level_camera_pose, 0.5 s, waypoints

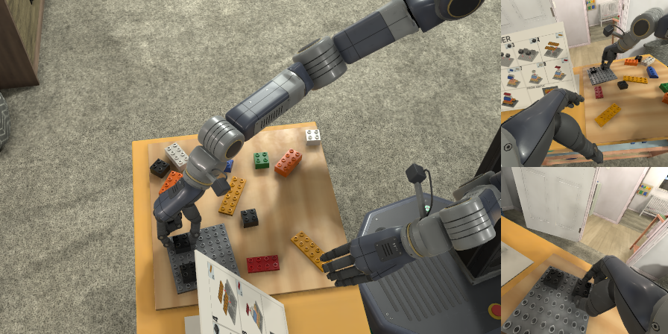R -145 1069 587, 9 93 -35, -96 -1 -28, 16, tips 16 25 124, 15 66 125, 7 45 62, -10 43 56, -22 41 51. L 188 984 523, -16 91 39, 92 0 38, 96, tips 15 12 123, 21 -106 124, 4 -106 125, -13 -107 122, -28 -104 102. Base. Camera 1103, 0 81 59, 100 0 0
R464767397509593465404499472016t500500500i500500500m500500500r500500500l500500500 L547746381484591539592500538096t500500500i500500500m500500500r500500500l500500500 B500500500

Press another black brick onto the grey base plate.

R464772397509593465404499472000t502515497i502486496l501499501 L547746381483591539592500538096 B500499500
